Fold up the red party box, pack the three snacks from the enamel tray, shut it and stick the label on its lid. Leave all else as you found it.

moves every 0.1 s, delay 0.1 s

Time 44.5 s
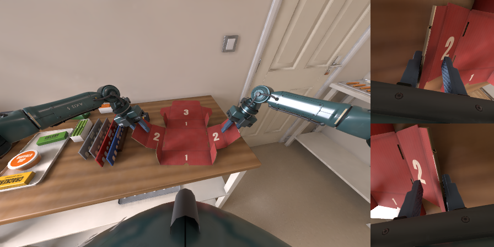C542 R543607350462592500592538500028e607547288 L448608350538592500592462500029e385551287 E500542

R496506500500500480485 L504507500500500520485
R500505501500500480500 L500505500500500520500
R503503501500500480494 L498503500500500520494
R505502501500500485500e485489511 L496501501500499515500
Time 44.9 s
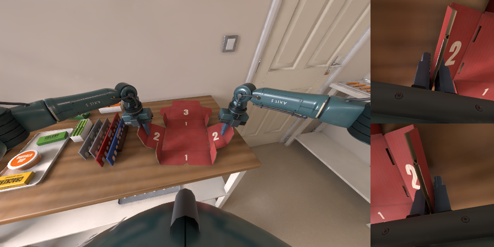C542 R542610350489599500599511500005e599544295 L450611350512599500599488500005e392548294 E500542

R505500500500501491500 L495500501500499509500
L495500500500500504500
R503500500500500498500
hold
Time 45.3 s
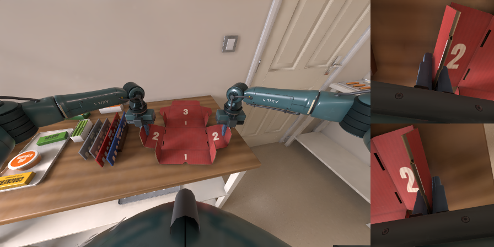C542 R543610350500600500600500500004e595541298 L449611350501600500600499500004e397546297 E500542

hold
hold
R500490500 L499491500
R499482500 L501482500
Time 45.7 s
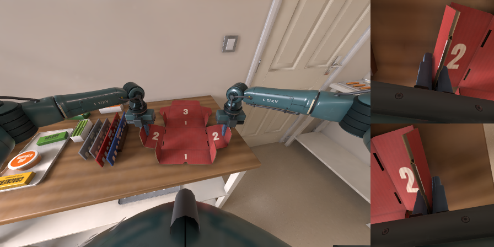C542 R543610350500600500600500500004e595541298 L449611350501600499600499500004e396546297 E500542

R496479500 L503479500
R495484500 L505483500500500501495
R493485500 L507485500
R493486500 L507486500
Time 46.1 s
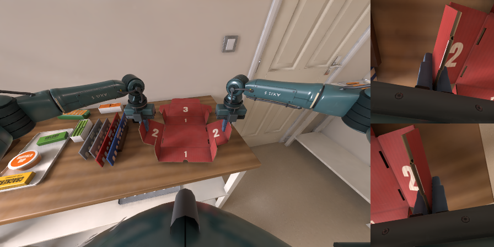C542 R541602350501600500600499500003e595538298 L450603350500600500600500500003e397543297 E500542

R491487500 L509487500
R489488501 L511488500
R488489500 L512489500
R488489500 L512490500
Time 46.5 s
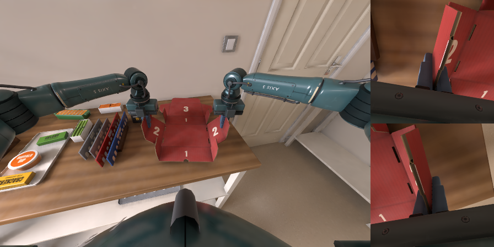C542 R537597350501600500600499500003e592535299 L454598350499600499600501500003e399541299 E500542

R487491500 L513491500
R485492500 L514492500
R485493500 L515493500
R487493500500500501540 L513494500501500499540
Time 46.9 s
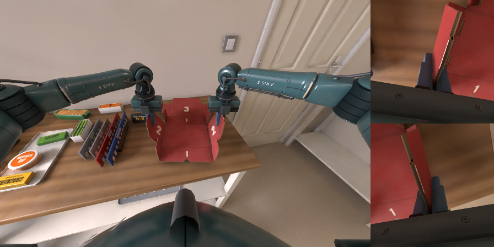C542 R532593350501600500600499500003e589534301 L459595350499600499600501500003e403539301 E500542

R497495500500500501540 L504495500501500499540
R508496500500500500540 L492495500500500500540
R514496500500500500540 L486496500500500500540
R515495500500500500540 L485495500500500500540
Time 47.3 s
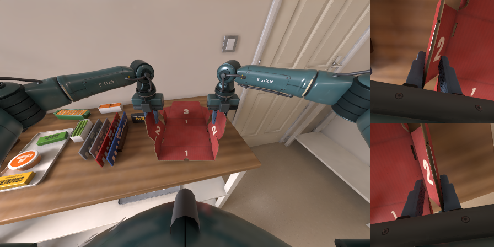C542 R532591350501600500600499500030e588533302 L459592350500600500600500500027e404538301 E500542

R514487500500500500535 L486487500500500500538e492491495
R512480500e507489494 L488480500
R507484500 L492484500
R503494500
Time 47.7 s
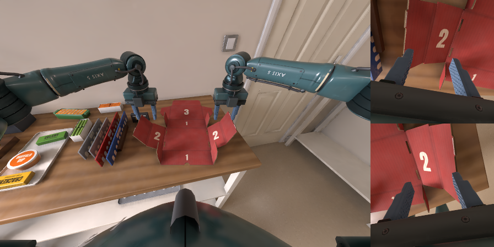C542 R537586350500600500600500500062e592530299 L455587350500600500600500500059e400534299 E500542

L499500500
hold
R499501497500502500490 L502500501500499500460
R492503485500508500500 L512502507500492500460
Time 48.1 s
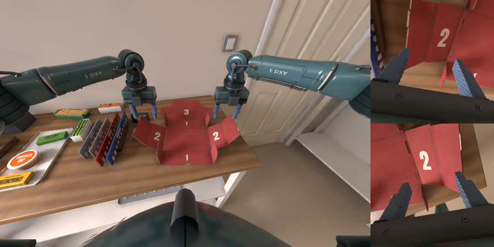C542 R538584350500600500600500500070e592529299 L454585350500600500600500500070e399534298 E500542

R486506472500515500500 L524505513500485500460
R482507465500519500500 L530507516500481500460
R482507464500520500500 L529507516500480500460
R481507464500519500500 L527507514501480500460
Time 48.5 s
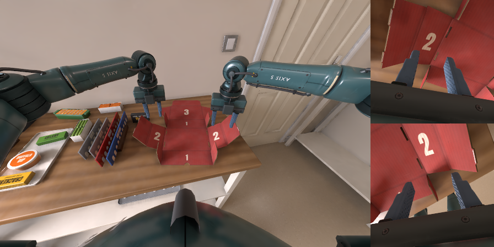C542 R532587339501600500598499479060e594529298 L463587355500600499598500522036e408534303 E500542

R481507465500519501500 L525507513501481500500
R481507467500520501500 L523508511500481500500
R482508470500520500500e495498503 L520510509500481500500
R481510476500519500500e492498505 L516511506501481500500
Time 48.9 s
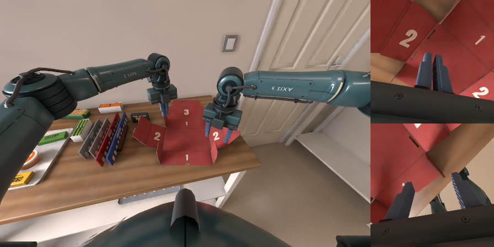C542 R524590324500600500588500452060e594529298 L473591361500600499588501548000e420536307 E500542

R480511482501519501500e487499507 L513512504501480500500
R479512488501520501500 L511512502500480499500
R479513494501520501500 L511513502500481499500
R479515498502519501500 L510513502500481500500
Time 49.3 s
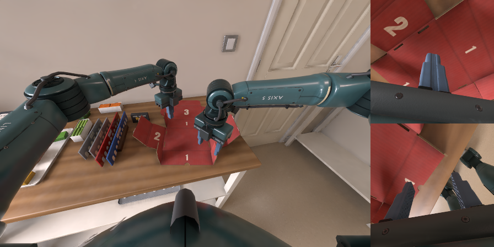C542 R515594318500600502571501430060e589529300 L479596362500600500570500571000e426538309 E500542

R479515500502519501500 L510513502500481500500
R478514502502519502500 L510512502500481500500
R478515502502519501500 L510513501501481500500
R479515502502519501500 L510513501501480500500
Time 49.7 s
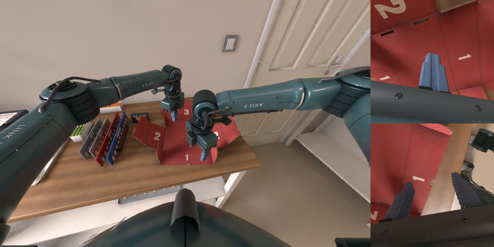C542 R506601318499600505549505413060e581531304 L483601363500600500548500588000e431541309 E500542

R479515502503520501500 L510513501500480500500
R479515502503520501500 L510512502500481500500
R478515502502519501500 L510513502500481500500
R479515502502518502500 L509514502500481500500
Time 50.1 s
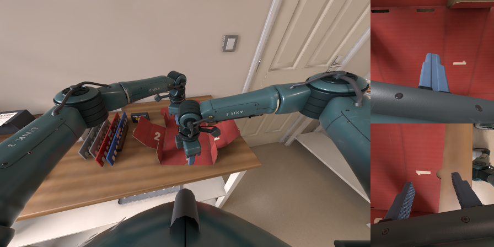C542 R497607318500600508522508403060e572535308 L487606364500600500521500598000e435544310 E500542

R480516501502517502500 L509517502500483500500
R486519502502513501500 L506523501500489500500
R493521502501507500500 L503528500500495500500
R498517503 L500523500
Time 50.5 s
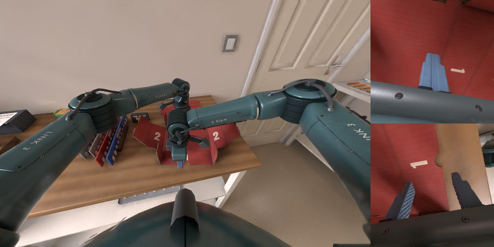C542 R490615319500599510501510401060e563539310 L490615364500600500501500600000e440548309 E500542

R499510503 L501514500
R500504502 L501507500
L500507500
L500510500
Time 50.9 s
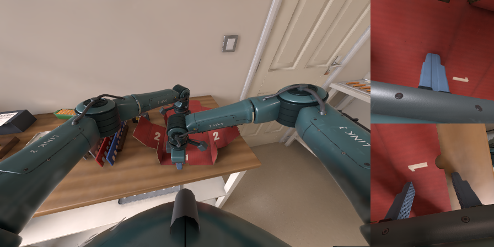C542 R490618320500599511500511401060e562542310 L490620365500600500500500600000e442551309 E500542

L500512500
L500513500
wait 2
R500501505
R500501508
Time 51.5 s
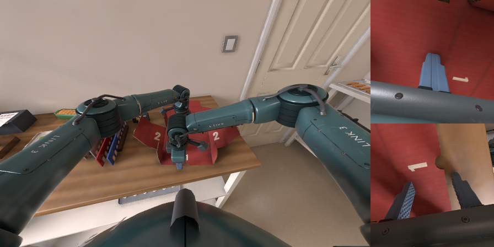C542 R490618321500599511500511401060e562543310 L491620365500600500500500600000e442551310 E500542

R500501511
R500501511
R500501509
hold
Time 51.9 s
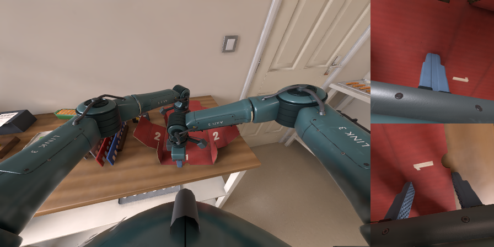C542 R490618323500600510500510400061e562543311 L490620365500600500500500600000e442551310 E500542

hold
R501497508
R501492510
R501485512e501487500 Le501506499
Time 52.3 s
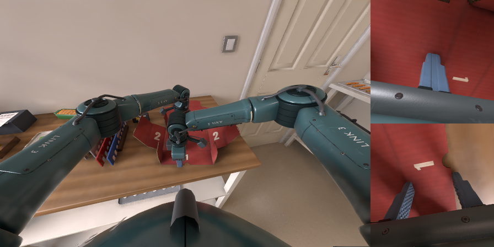C542 R490618323500600509501509400062e562543311 L491620365500600501500499600000e442551310 E500542

R500481513
R500479516
R500482514
R500496496
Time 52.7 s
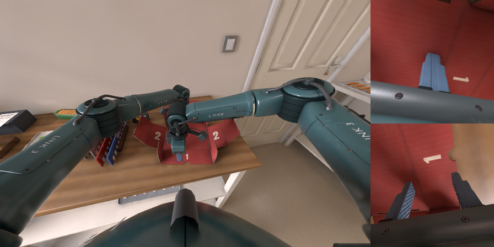C542 R490611327500599510500510401060e562538310 L491620365500600501500499600000e442552309 E500542

R500510481
R500522480
R500525491
R500517501
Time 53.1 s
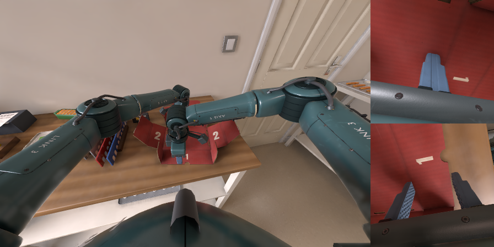C542 R490613322500599511500511401060e562539310 L491620365500600501500499600000e442552309 E500542

R500507507
R500502510
R500501510
R500494509
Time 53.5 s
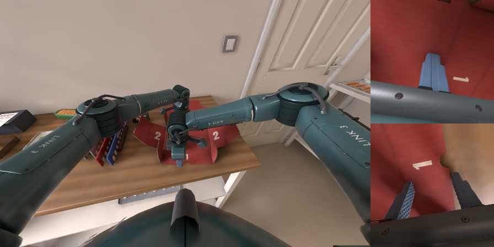C542 R490618323500599511500511401060e562542310 L491620365500600501500499600000e442552309 E500542

R500487508
R500483509
R500483511
R500484513
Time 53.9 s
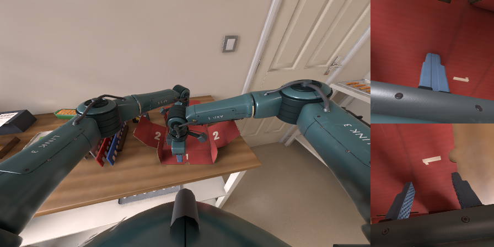C542 R490613327500599511500511401060e562540310 L491620365500600501500499600000e442552309 E500542

R501487513500500501490
R500492510499500506500
R500497505498499511483
R500500502497499514500
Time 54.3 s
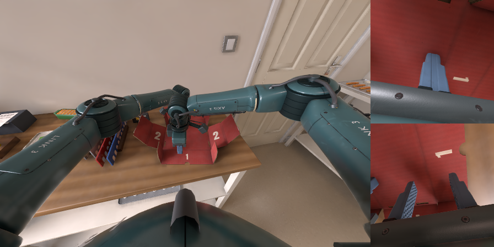C542 R490607331497599510500510401050e564537310 L491620365500600501500499600000e442552309 E500542

R500501502497499514489
R500502503497499513500
R500503503498499513489
R500504503498499513500
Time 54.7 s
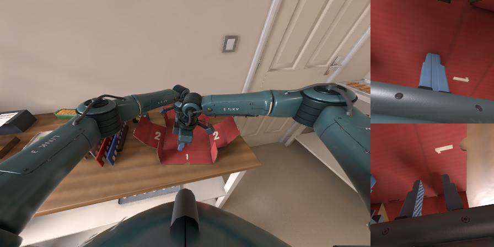C542 R490607332477597506500507400030e574542308 L491620365500600501500499600000e442552309 E500542

R500505504497499513478
R500505504496500515500
R500506504496500516500
R500504503497500511500
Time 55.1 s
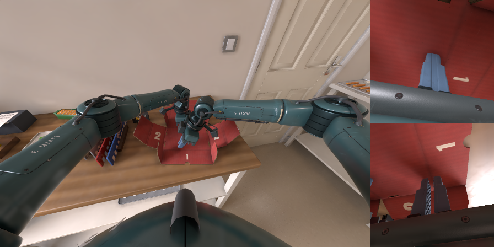C542 R490609333459591502500503400003e582549305 L491620365500600501500499600000e442552309 E500542

hold
hold
hold
hold
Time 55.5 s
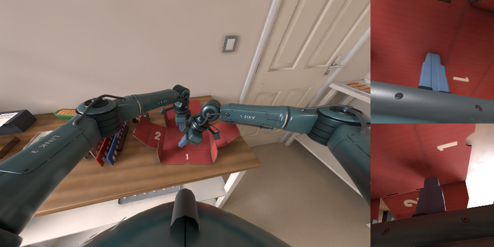C542 R490609333450587500500500400000e586552303 L491620365500600501500499600000e442552309 E500542

hold
hold
R500502502
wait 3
R502501498500500498540
R504501495500500497540
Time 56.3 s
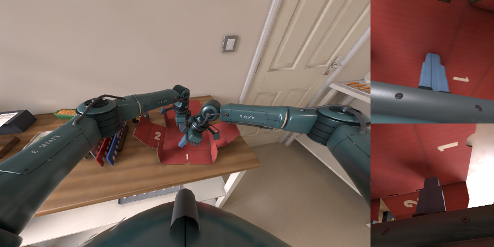C542 R490610333450587500500500400000e585552303 L491620365500600501500499600000e442552309 E500542

R506501494500500496540
R506501494500500495540
R505501494500500495540
R506501494499499495540
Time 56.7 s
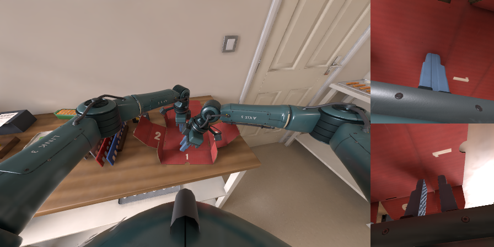C542 R492610331455589501500501400024e586550303 L491620365500600501500499600000e442552309 E500542

R510502495499499495540
R513502495500500494540e504491499
R519502496500500493540e506490498
R526503498499500492538e510489496
